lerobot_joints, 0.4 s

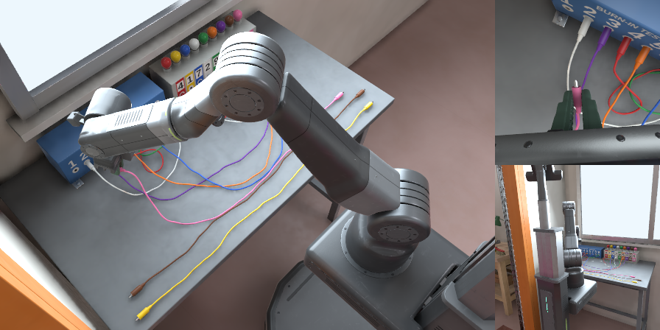R joints -35 51 68 -1 52 6, 615 310 898, 14 9 -99, 50 -87 0, 10. Torso joints 443. Base. Camera -32 518 1847, 38 -38 -84, -71 -71 0
{"j1.pos": -35.3, "j2.pos": 50.6, "j3.pos": 68.0, "j4.pos": -0.9, "j5.pos": 51.7, "j6.pos": 5.8, "grip.pos": 9, "t1.pos": 443.4, "forward.pos": 0.0, "left.pos": 0.0, "turn_left.pos": 0.0}

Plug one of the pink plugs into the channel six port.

{"j1.pos": -28.0, "j2.pos": 53.6, "j3.pos": 65.3, "j4.pos": -3.4, "j5.pos": 51.9, "j6.pos": 17.5, "grip.pos": 0, "t1.pos": 443.3, "forward.pos": 0.0, "left.pos": -0.1, "turn_left.pos": 0.0}
